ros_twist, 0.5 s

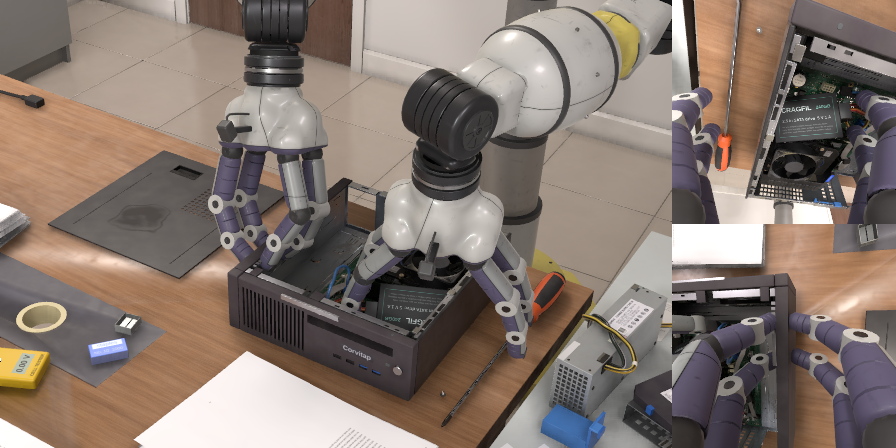R 1000 122 81, 31 22 -93, 11 -98 -19, 11, tips 30 -18 234, 29 18 233, -29 21 233, -29 -6 232. L 938 371 52, -15 -6 -99, 36 -93 0, 202, tips 29 115 234, 29 -115 234, -29 -116 235, -29 115 235. Camera 1924 924 930, -67 -50 -55, -61 79 2

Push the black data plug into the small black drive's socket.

right_twist: {linear: {x: 0.000, y: 0.000, z: 0.000}, angular: {x: 0.00, y: 0.00, z: 0.00}}
right_gripper: {position: 0.000}
right_thumb: {thumb_x: 0.000, thumb_y: 0.000, thumb_z: 0.000}
right_index: {index_x: 0.000, index_y: 0.000, index_z: 0.000}
right_middle: {middle_x: 0.000, middle_y: 0.000, middle_z: 0.000}
right_ring: {ring_x: 0.000, ring_y: 0.000, ring_z: 0.000}
left_twist: {linear: {x: -0.001, y: 0.007, z: -0.012}, angular: {x: 0.00, y: 0.00, z: 0.00}}
left_gripper: {position: 0.202}
left_thumb: {thumb_x: 0.000, thumb_y: 0.000, thumb_z: 0.000}
left_index: {index_x: 0.000, index_y: 0.000, index_z: 0.000}
left_middle: {middle_x: 0.000, middle_y: 0.000, middle_z: 0.000}
left_ring: {ring_x: 0.000, ring_y: 0.000, ring_z: 0.000}
